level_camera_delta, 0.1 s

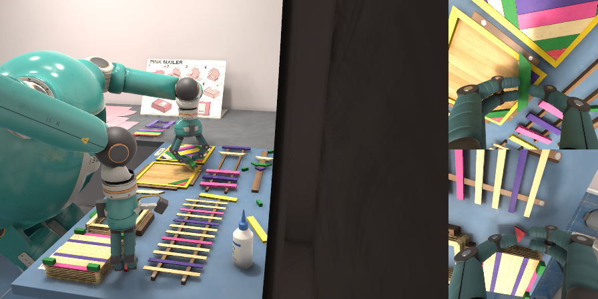R -185 446 590, 1 100 0, 12 0 -99, 17, tips 0 -18 129, 12 16 131, -12 16 130. L -111 438 1089, 0 100 1, 93 0 37, 12, tips 0 16 129, 12 -13 131, -12 -13 131. Base. Camera 1272, 0 34 94, 100 0 0

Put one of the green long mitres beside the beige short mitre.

R500500500500500500501t500500500i500500500m500500500 L489505495500478500488t500497498i500502499m500502499 B500500500
